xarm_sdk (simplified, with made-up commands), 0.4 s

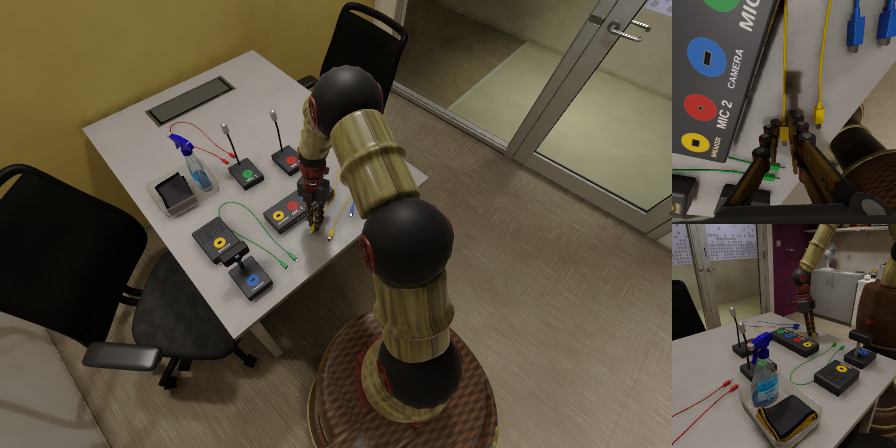R 568 -89 46, -17 13 -98, -79 -61 6, 13. Base. Head -31 58. Camera 39 150 972, 45 -27 -85, -52 -85 0
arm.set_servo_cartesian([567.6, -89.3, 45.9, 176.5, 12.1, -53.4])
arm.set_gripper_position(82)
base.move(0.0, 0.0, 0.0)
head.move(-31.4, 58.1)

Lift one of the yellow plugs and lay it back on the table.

arm.set_servo_cartesian([587.5, -12.8, 81.8, 157.2, 6.9, -54.5])
arm.set_gripper_position(0)
base.move(-0.2, 0.0, 0.0)
